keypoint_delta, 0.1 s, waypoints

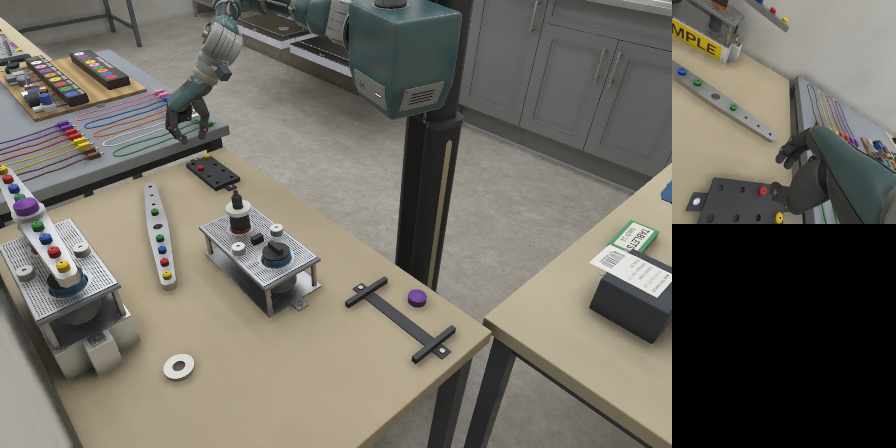R -344 539 1061, 1 100 1, -94 1 -35, 25, tips 15 27 124, 24 67 125, 6 67 125, -10 40 66, -22 39 60. Base. Camera 1458, -1 60 80, 100 1 0

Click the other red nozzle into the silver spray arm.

R500496506496500496503500503t500501500i500500500m500500500r500499500l501500499 B500500500
